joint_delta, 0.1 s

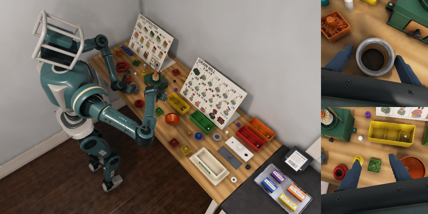R joints 67 72 -78 123 -119 56 34, 469 -256 190, 52 22 -83, 39 -92 0, 58. L joints 82 5 -132 102 -148 82 138, 445 52 30, 68 18 -71, 25 -97 0, 88. Torso joints 493. Base. Camera -151 -1021 1371, 38 47 -79, 78 -63 0

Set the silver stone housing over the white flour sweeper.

L499499500500500501500460
